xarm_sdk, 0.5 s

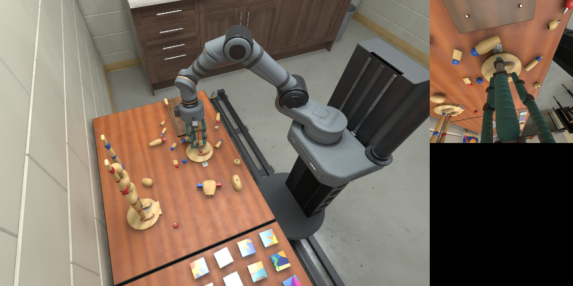R 491 -245 51, -1 21 -98, -84 -53 -11, 51. Base. Camera 668 411 920, -23 -56 -79, -93 37 0
arm.set_servo_cartesian([491.1, -244.7, 51.4, -173.7, 10.4, -56.4])
arm.set_gripper_position(339)
base.move(0.0, 0.0, 0.0)

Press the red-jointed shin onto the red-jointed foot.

arm.set_servo_cartesian([466.7, -270.0, 82.2, -176.0, 9.4, -65.9])
